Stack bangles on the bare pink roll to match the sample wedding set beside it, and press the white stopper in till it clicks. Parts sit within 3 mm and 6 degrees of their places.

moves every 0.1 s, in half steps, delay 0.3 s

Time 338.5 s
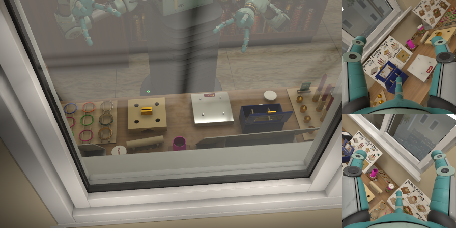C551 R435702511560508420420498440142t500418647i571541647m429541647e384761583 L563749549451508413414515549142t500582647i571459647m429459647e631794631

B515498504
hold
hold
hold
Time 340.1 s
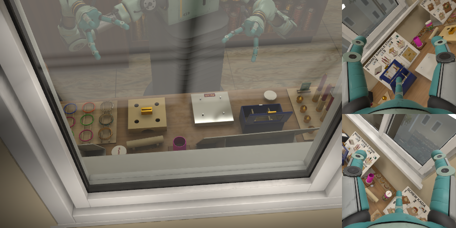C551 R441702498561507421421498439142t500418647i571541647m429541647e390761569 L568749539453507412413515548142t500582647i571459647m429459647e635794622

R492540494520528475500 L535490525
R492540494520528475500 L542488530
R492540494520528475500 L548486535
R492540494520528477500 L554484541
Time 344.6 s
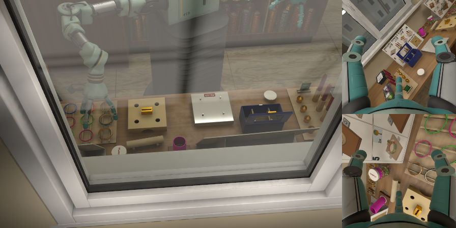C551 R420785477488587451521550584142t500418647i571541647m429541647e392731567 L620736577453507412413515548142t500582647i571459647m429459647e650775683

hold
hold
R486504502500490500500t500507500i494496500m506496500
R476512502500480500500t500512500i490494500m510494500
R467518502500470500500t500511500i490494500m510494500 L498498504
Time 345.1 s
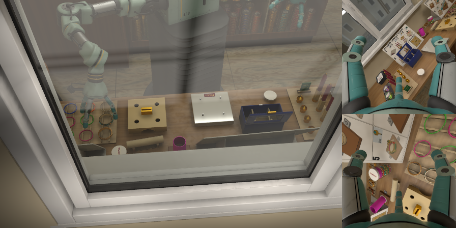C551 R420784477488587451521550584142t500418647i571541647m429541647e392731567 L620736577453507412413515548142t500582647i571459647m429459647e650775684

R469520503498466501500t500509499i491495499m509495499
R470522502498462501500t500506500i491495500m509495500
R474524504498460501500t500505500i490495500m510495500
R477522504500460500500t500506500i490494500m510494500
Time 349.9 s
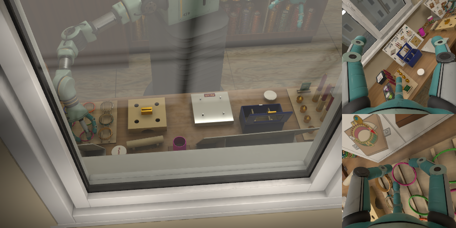C551 R406815476529586458452551571046t500480640i535510645m465510645e389765572 L620736577453507412413515548142t500582647i571459647m429459647e650775684

R536428493i498504500m503506500
R562430486i497502500m504505500e513490473
R584446481i497500500e525520465
R598464476i496499499m504500499
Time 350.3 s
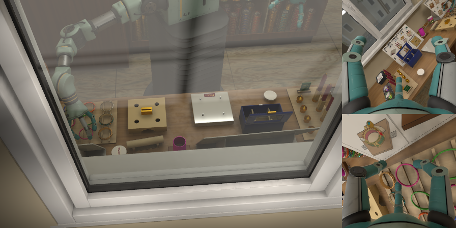C551 R409807476529586458452551571068t500460647i537523647m463522647e388760571 L620736577453507412413515548142t500582647i571459647m429459647e650775684

R606470473i496498499m504498499
R610470472i495497499m504497499
R611470473m505497499
R611470473i495497499m505497499
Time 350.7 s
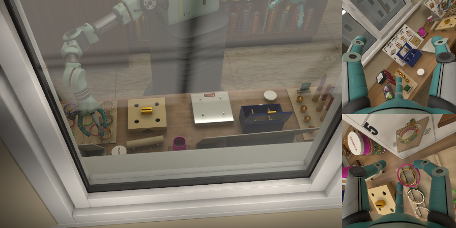C551 R426799471528586458452551571069t500460647i537523647m464524647e394765563 L620736577453507412413515548142t500582647i571459647m429459647e650775684

R610470472i494497499m505497499
R610470472m506497499
R610470472m506497499
R611472473i493498499
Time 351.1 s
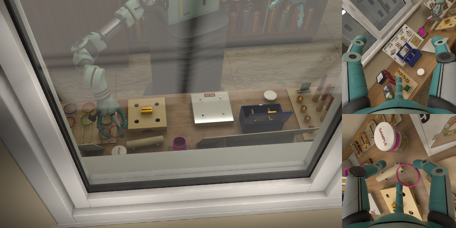C551 R447794466528586458452551571067t500460647i536521647m464522647e405768552 L620736577453507412413515548142t500582647i571459647m429459647e650775684

R610472472m507497499
R608472473e577480445
R608470473i493499499e575468449
R608472473m508498499e577468455
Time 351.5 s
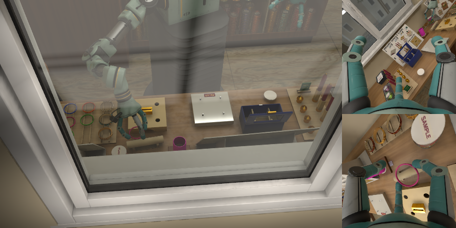C551 R468790461528586458451551571066t500460647i536520647m464520647e419768541 L620736577453507412413515548142t500582647i571459647m429459647e650775684

R610476472i492499499m508499499e584468457
R606482473e584470463
R594492477m508499499e575474470
R572502483m509499499e561486479
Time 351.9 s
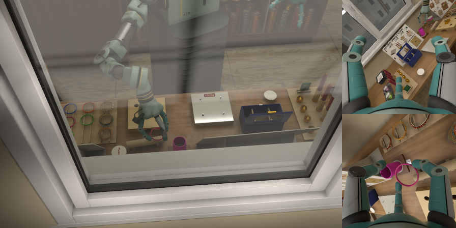C551 R486785456528586458452551571065t500460647i536520647m464519647e430764534 L620736577453507412413515548142t500582647i571459647m429459647e650775684

R543512492i491499499e536498490
R519514497e517502496
R506510500e506504500
R498502501i490499499m510500499
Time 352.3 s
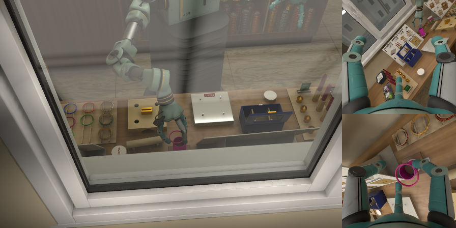C551 R504785452528586458451551571065t500460647i536520647m464519647e445759528 L620736577453507412413515548142t500582647i571459647m429459647e650775684

R498498501
Rm510499498
Ri490499498
Ri489499498
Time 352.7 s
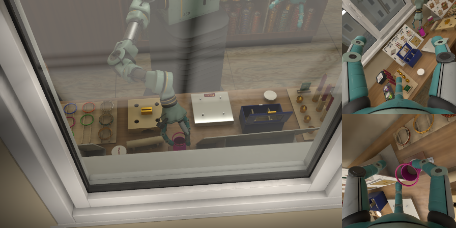C551 R505787451528586458452551571065t500460647i536520647m464520647e445759528 L620736577453507412413515548142t500582647i571459647m429459647e650775684

Rm510498498
hold
Rm511498498
hold
Ri488499497
R497500503
R498508504
R498516504m512498498
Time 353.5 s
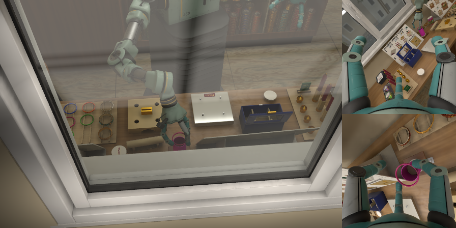C551 R505787451528586458452551571065t500460647i536520647m464520647e445759528 L620736577453507412413515548142t500582647i571459647m429459647e650775684

R498520504i488499498
R497524503
R498530501i487499498
R498542501
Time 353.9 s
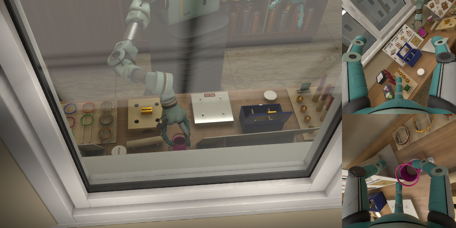C551 R505790452528586458452551571065t500460647i536520646m464520647e445761528 L620736577453507412413515548142t500582647i571459647m429459647e650775684

R500556503
R500568503m513497497
R498572501
R498566501i486499497
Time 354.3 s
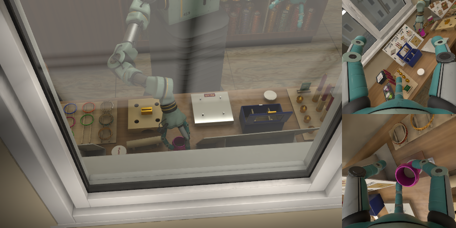C551 R505796452528586458452551571065t500460647i536520647m464520647e444763528 L620736577453507412413515548142t500582647i571459647m429459647e650775684

R498550501
R498532501m513498497
R498514501
Ri486498497m514498497
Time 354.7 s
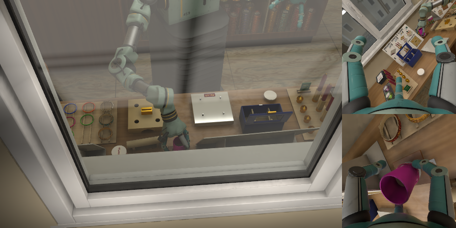C551 R505809452528586458452551571065t500460647i536521647m465520646e444771530 L620736577453507412413515548142t500582647i571459647m429459647e650775684

hold
Ri485498497
hold
Rt500493500i492502498m508502498
Rt500490500i496504499m504505499
Ri497505499m502505499
Ri498503500m501504500
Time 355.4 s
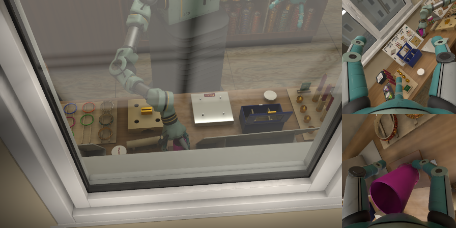C551 R505813452528586458452551571065t500460647i535521647m464520646e444773531 L620736577453507412413515548142t500582647i571459647m429459647e650775684

Ri499503500m500503500
Ri501502500m499502500
Ri502502500m498502500
Ri503502500m497501500
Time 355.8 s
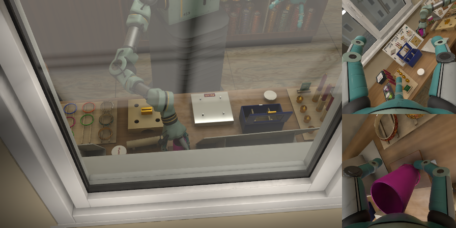C551 R505813451528586458452551571076t500450647i536525646m463525646e444773531 L620736577453507412413515548142t500582647i571459647m429459647e650775684

Ri504501500m496501500
Ri504501500m496501500
Ri505501500m495501501
Ri505501500
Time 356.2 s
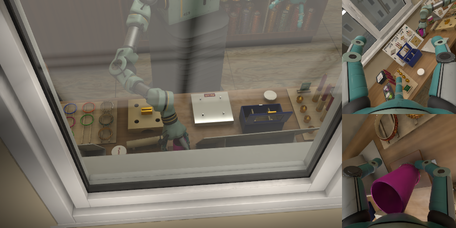C551 R505812452528586458452551571079t500450647i538526646m461526646e444773531 L620736577453507412413515548142t500582647i571459647m429459647e650775684

R498490501m496500501
R500472503i503500500m496501500
R498444501i501499500m498500500
R498412501m500499500
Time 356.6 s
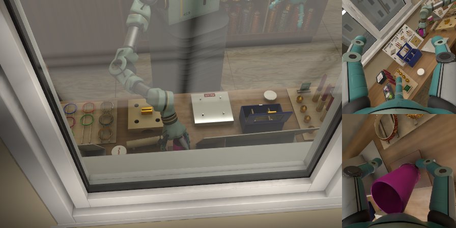C551 R505812452528586458452551571083t500450647i542526646m458526646e444773531 L620736577453507412413515548142t500582647i571459647m429459647e650775684

R494390502i499499500m501499500
R484382506
R461400513500502500500
R426438521500504500500
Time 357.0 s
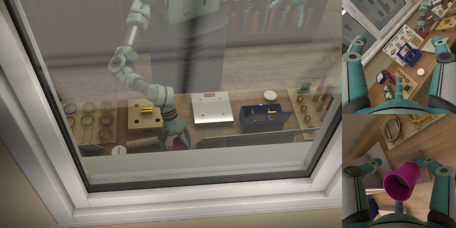C551 R505801452528586458452551571086t500450647i544526646m455526647e444765529 L620736577453507412413515548142t500582647i571459647m429459647e650775684

R398476529500508500500
R382500535502510499500e410512540
R381510536500512497500e410516546
R381512536500512500500e414512550
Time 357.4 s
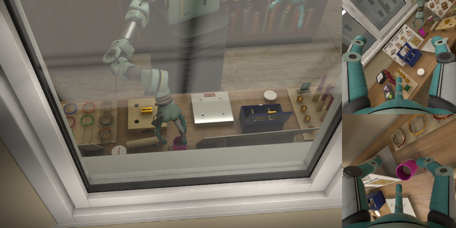C551 R496785454527586457453551572085t500450647i544525646m456525647e434758531 L620736577453507412413515548142t500582647i571459647m429459647e650776684

R384512536500514500500
R385510538500514500500
R383512539500516500500
R383512539500516500500
